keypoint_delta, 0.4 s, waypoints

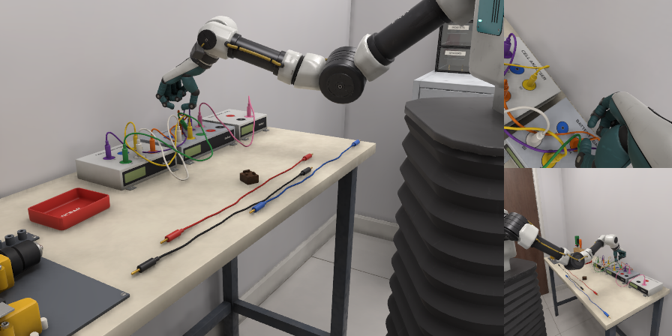R -187 279 1231, -4 100 7, -97 -6 25, 8, tips 18 30 106, 18 63 108, 6 43 74, -10 41 66, -22 39 60. Base. Camera 390, 0 33 94, 100 1 0

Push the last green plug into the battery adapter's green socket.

R492504491514496520513500514t500500501i500499500m500500500r500500500l500500500 B500500500
